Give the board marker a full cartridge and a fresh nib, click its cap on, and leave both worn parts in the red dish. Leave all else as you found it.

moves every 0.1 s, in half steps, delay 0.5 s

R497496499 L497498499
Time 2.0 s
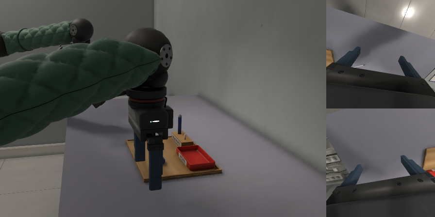C514 R492567391500600500473500596110e411528294 L423563571500600500473500596110e313526631

hold
R498498501 L503498497500498500500
R498498501 L510500492498496501500
L515504485498494501500
L521506478498490501500e537496489
L527506471496488502500e542490487
L531506465494486502500e549490484
L536510461497482503500e558484478
L542512454497480503500e566482472
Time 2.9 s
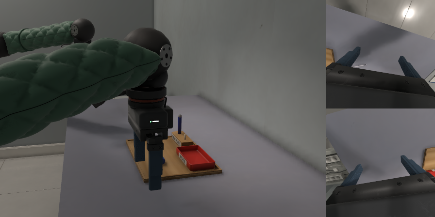C514 R491567391500600500473500596110e411528294 L424563569499600499471501596110e314526631

L546512450495478504500e568488471
L551514446495476504500e573486467
L551516442497472503500e575482462
L551516440498470505500e577480457
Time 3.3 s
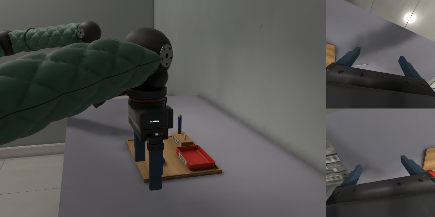C514 R492567391500600500473500596110e411527294 L431566563498600496461502592110e321524628

L555516436498468505500e581476451
L555516436500468504500e582474446
L553518434500466506500e580474443
L554516432502464506500e583472435
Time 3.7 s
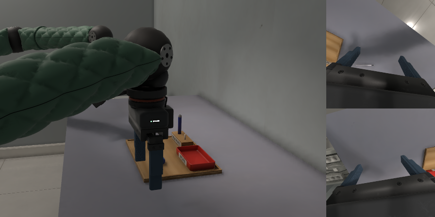C514 R492567391500600500473500596110e411527294 L442569551495600493446503584110e334519622

L554516432503464503500e580472432
L553516434503464503500e578474428
L552514439503462503500e573472426
L551514440505462502500e570472423
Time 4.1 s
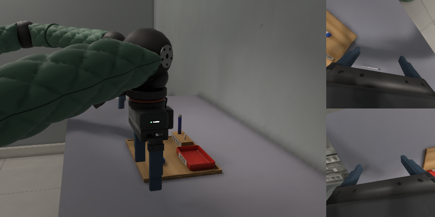C514 R492567391500600500473500596110e411528294 L455574535492599491424500565110e354511610

L548512443506464500500e564478425
L547508446506464498500e560478425
L544508449506464498500e555478425
L541506452507466497500e553482424
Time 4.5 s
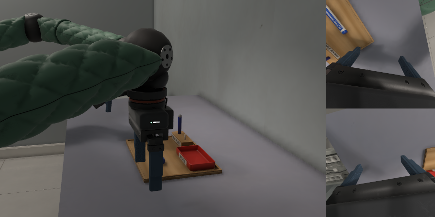C514 R492567391500600500473500596110e411528294 L468578521490599491409495542110e368503596

L539504458507470497500e547486426
L538502460505472496500e544488429
L534498466505474496500e538490434
L528498469505474496500e535494438
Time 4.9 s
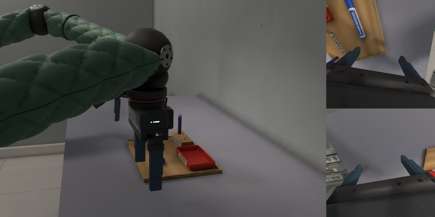C514 R492567391500600500473500596110e411527294 L478581508493600494401494515110e379496581

L523498473504478494500e530498446
L523496477502482495500e527498452
L518496481503486497500e525504457
L513496486503488497500e522510465
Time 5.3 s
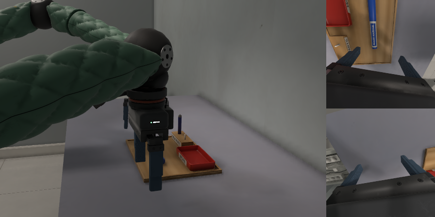C514 R492567391500600500473500596110e411527294 L486583500495600497400495495110e385492570

L508498492501492497500e518510471
L503498497501496497500e515510479
L499496498
L497496499500500500500
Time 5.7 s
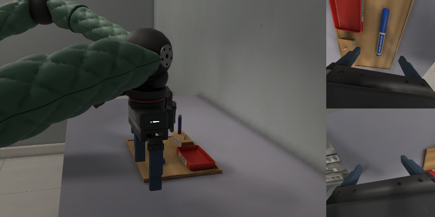C514 R492567391500600500473500596110e411527294 L492583495498600499402498479110e389487560

L498496501
hold
hold
hold
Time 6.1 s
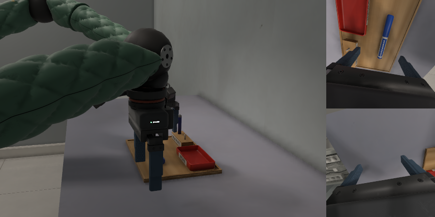C514 R492567391500600500473500596110e412528294 L494583493500600500403500474110e390485556

L496496502
L494494502
L494494502
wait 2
L495514493499500498460
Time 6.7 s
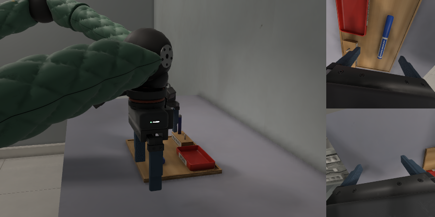C514 R492567391500600500473500596110e411527294 L494583493500600500403500474110e391486555

L493530488499500498460
L494542492500500500460
L497544497500500500460
L498548501500500500460e522540486
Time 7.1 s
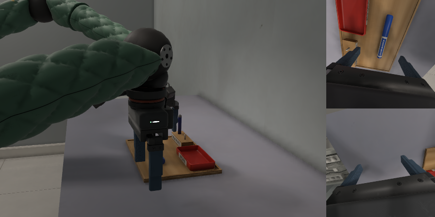C514 R492567391500600500473500596110e411527294 L493582493500600500403500474110e390485556

L498544501500500500475e520536485
L496528502e516530487
hold
L498496501
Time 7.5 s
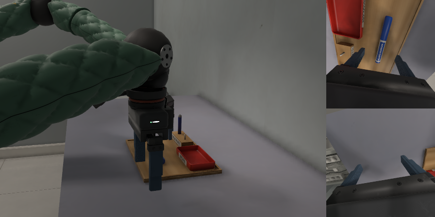C514 R492567391500600500473500596110e411527294 L493590491500600500403500474076e392488556

L498496501499500498460
L498498501499500498460
L498496501500500500477
hold
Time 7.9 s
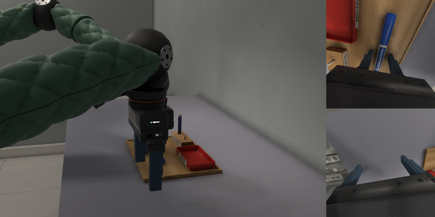C514 R492567391500600500473500596110e411527294 L493598491500600500403500474044e394492555

hold
hold
R488480544500538500460 L497472499485496491500
R481464588500574500460 L498450494471490484500
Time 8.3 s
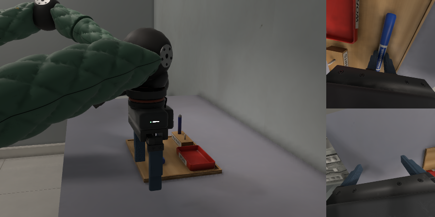C514 R492567391500600500473500596110e411528294 L493598491500600500403500474018e394492555

R476456612499588498460 L495448493460488478500
R475460606499588498460e549478570 L491460489454488474500e461530583
R477462601500588500460e547474571 L485464485452486473500e458536585
R476462599501588502500e544474575 L481464482452486473500
R475462601500588500500 L477470481452486473500
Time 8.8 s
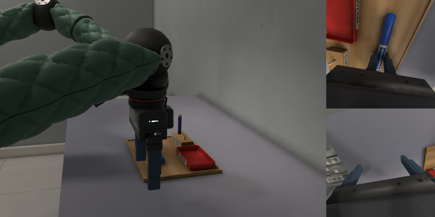C514 R491566394500600500483500599110e413527296 L493596490502600497404501473018e392492557

R476462603500588500500 L474474485452486473500
R478464607502588499500 L472476486451486471500
R476470608502590499500 L470476485451486471500e460570565
R476472603500588500500 L469476487453486472500e466570553
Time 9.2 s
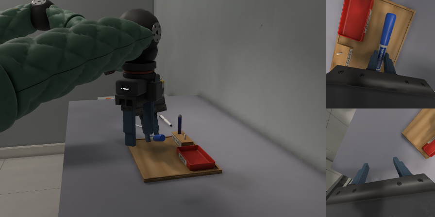C514 R486558417500600499548500588070e423521309 L491587488522592467408508462018e381493576

R476474603500588500500 L469474487453486472500e470580547
R477476605500588500500 L468476485452488473500e475604543
R476476608500590500500 L468476485452488473500e475634543
R477484605500586500500 L467476488453486472500e470664543
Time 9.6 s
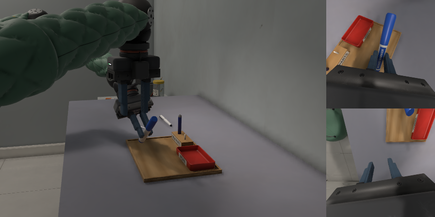C514 R482550440500600500592500539040e431515326 L486581484544568441415511449018e370503594

R479498594499574498500e510496561 L468476490456486473500e472668531
R486506556501544497500e511500556 L478484494471492482500e483618516
R495508515500516500500
R498504496
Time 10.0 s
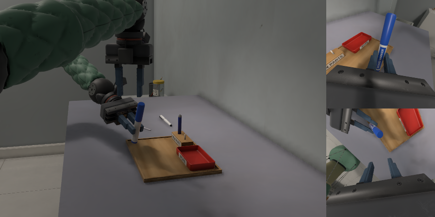C514 R477545463499600500597501475040e437508344 L480577482561534428422507437018e362513604

L497498493500500500500
hold
hold
L499496498
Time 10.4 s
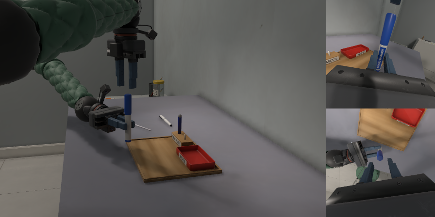C514 R473545482500600500572500430040e440503360 L475573481571501429429500429018e356537611

hold
hold
hold
R498496496 L498496494
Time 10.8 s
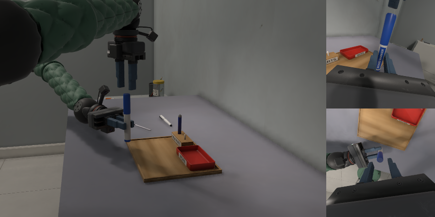C514 R473545482499600500571500429040e440504360 L475573480571500429429500429018e356538611

R498494494 L499496492
hold
L498496494
hold
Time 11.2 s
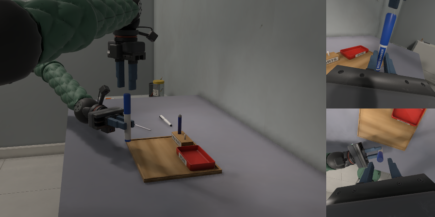C514 R473545482499600500571500429040e440504360 L475573481571500429429500429018e356538611

hold
R499520498499500498492
R500544500
R499556498
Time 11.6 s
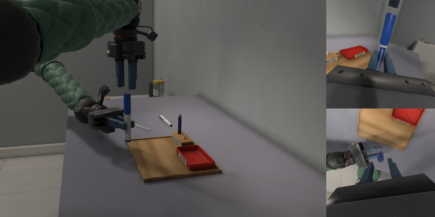C514 R473545481500600500571500429040e440504360 L475573480571500429429500429018e356538611

R499550498
R497530499
R497512497
hold
hold
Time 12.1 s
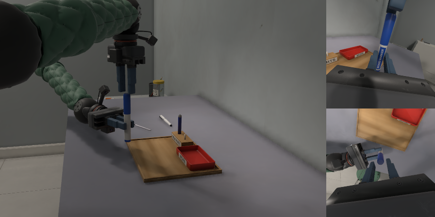C514 R473552481500600499571499429032e441508360 L475573480571500429429500429018e356538611

R497496499499500498468
hold
hold
R499498498
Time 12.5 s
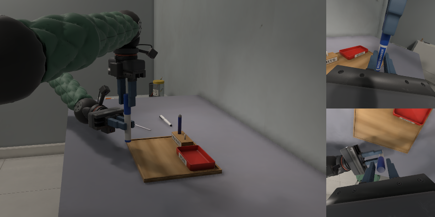C514 R473558481500600499571499429032e441510359 L475573480571500429429500429018e356538611

hold
hold
hold
hold
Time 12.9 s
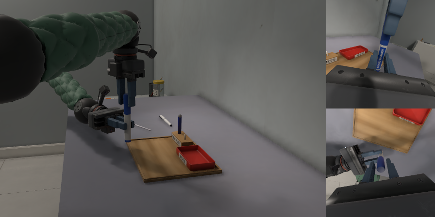C514 R473558481501600499571499429032e441509359 L475573480571500429429500429018e356538611

hold
hold
R500498500
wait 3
R499486498
R497476499
R498466501
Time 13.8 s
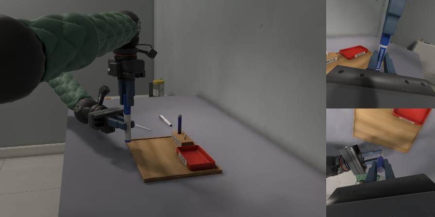C514 R473558481501600499571499429020e441510359 L475573480571500429429500429018e356538611

R498456501
R498432501
R497424499e496470517
R497452499e498480516
R499480498
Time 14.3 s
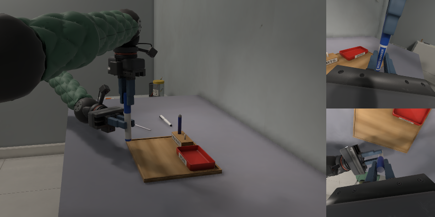C514 R473557481501600499571498429020e441509360 L475571480571499429429500429018e356538611

hold
R499498498
hold
hold
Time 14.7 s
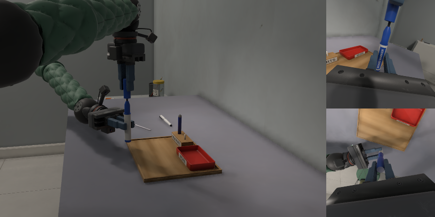C514 R473545482501600499571498429020e440503361 L475573480571500429429500429018e356538611

hold
hold
R521496474
R542500450501502502500
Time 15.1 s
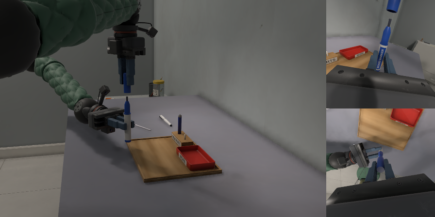C514 R473543482501600499571499429020e440502361 L475573480571500429429500429018e356538611

R546526444
R541556452
R531576465502500499500
R523582473
R519586477
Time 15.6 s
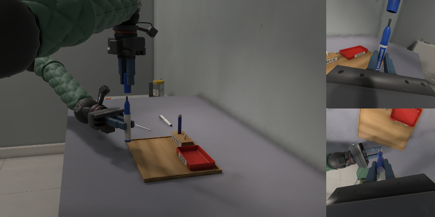C514 R475542480501600499571498429020e439502360 L475573480571500429429500429018e356538610

R517586478e506546493
R517588478e505544496
R517584480502500499500
R513590484
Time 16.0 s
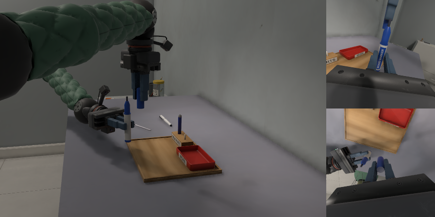C514 R484554470500600500570500429020e440509352 L475573480571500429429500429018e356538611

R508584488
R501562493
R497532499
R496512502
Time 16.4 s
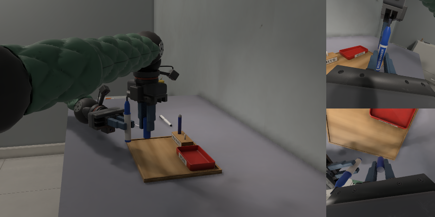C514 R489573465500600500570500429020e440518348 L475573480571500429429500429018e356538611

R498502501
hold
R498500501501500502500
hold
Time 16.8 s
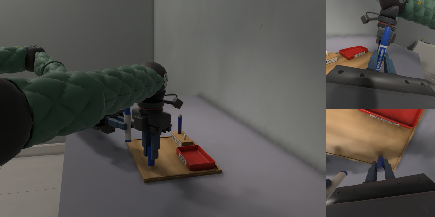C514 R491591463500600501570500429020e440527346 L475573479571500429429500429018e356538611

hold
R498502501500500500520
hold
hold
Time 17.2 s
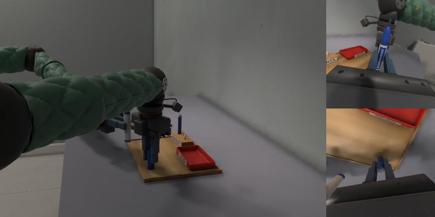C514 R491593463500600501570500429020e440528346 L475572479571500429429500429018e356538611

hold
R497486499502502499500
R494448496500516500500
R491412495500534500490
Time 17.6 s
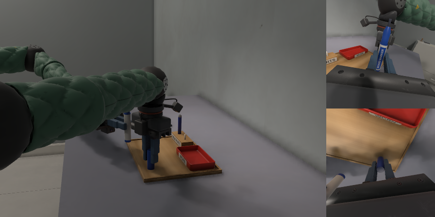C514 R491593463500600501570501429022e440528346 L475573479571500429429500429018e356538611

R482402494500562500500e496454502
R474414489498588501500
R470418486498600501500
R467420488498602501500
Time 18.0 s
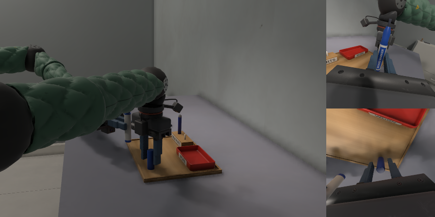C514 R491592463500600501569501427040e440528346 L475573480571500429429500429018e356538611

R466426501498602501500
R466434527498602501500e502460530
R467444546497600499500e506458550
R470454563499602498500e508462562
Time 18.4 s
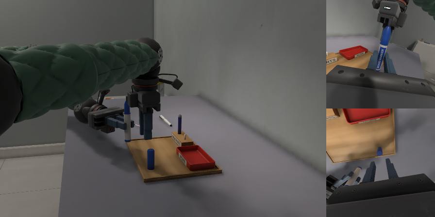C514 R487572461500600501523500403030e439518344 L475572480571500429429500429018e356538611

R471466571499600498500e511468572
R475496565500584500500e512484569
R478530557500566500500
R487548531500538500500
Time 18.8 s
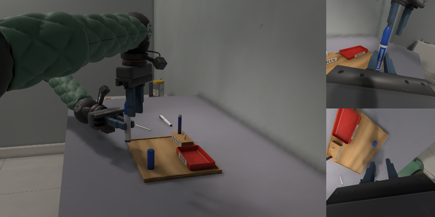C514 R480558464500600500449500414030e437509344 L475572479571500429429500429018e356538611

R494544511
R497526499
R498510496
R498500496
